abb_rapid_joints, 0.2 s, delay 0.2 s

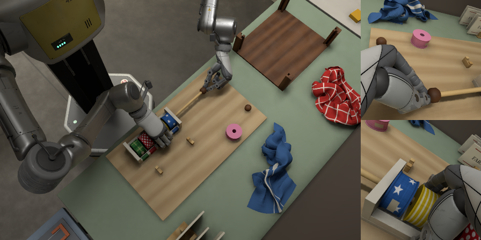R joints 83 30 -113 127 27 -80 136, 495 25 29, 0 8 -100, 100 -1 0, 78, tips 11 4 134, 25 98 136, 6 99 135, -12 99 131. L joints 24 85 -63 124 52 -8 83, 497 282 52, -11 -76 -64, -98 0 17, 0, tips 17 -43 135, 18 -57 136, 7 -47 77, -11 -43 69. Torso joints 760. Base. Camera 798 -164 1093, -25 24 -94, 69 72 0
T_ROB_R: MoveAbsJ [83.4,30.0,-112.7,126.6,27.1,-80.2,135.6], vmax, fine, tool0;
T_ROB_R: g_MoveTo 78.4;
T_ROB_R: Set_thumb [10.9,3.6,134.0];
T_ROB_R: Set_index [24.6,97.8,135.6];
T_ROB_R: Set_middle [6.4,98.5,135.4];
T_ROB_R: Set_ring [-11.7,98.7,131.2];
T_ROB_L: MoveAbsJ [23.6,85.3,-62.7,124.4,52.1,-7.7,82.6], vmax, fine, tool0;
T_ROB_L: g_MoveTo 0.0;
T_ROB_L: Set_thumb [17.2,-43.0,134.6];
T_ROB_L: Set_index [17.7,-57.4,135.5];
T_ROB_L: Set_middle [7.2,-46.7,76.9];
T_ROB_L: Set_ring [-10.5,-43.5,68.9];
Set_torso [760.4];
Set_base [0.0,0.0,0.0];

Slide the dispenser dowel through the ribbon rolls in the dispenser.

T_ROB_R: MoveAbsJ [83.2,29.6,-112.6,126.3,26.9,-80.1,135.7], vmax, fine, tool0;
T_ROB_R: g_MoveTo 63.7;
T_ROB_R: Set_thumb [12.9,57.6,122.0];
T_ROB_R: Set_index [23.1,66.8,132.6];
T_ROB_R: Set_middle [5.8,81.7,133.5];
T_ROB_R: Set_ring [-10.7,89.8,131.3];
T_ROB_L: MoveAbsJ [18.4,77.7,-54.0,127.2,43.4,-17.7,89.1], vmax, fine, tool0;
T_ROB_L: Set_thumb [18.3,-50.2,131.7];
T_ROB_L: Set_index [19.5,-50.0,133.2];
T_ROB_L: Set_middle [7.2,-46.6,77.7];
T_ROB_L: Set_ring [-10.6,-43.5,68.8];
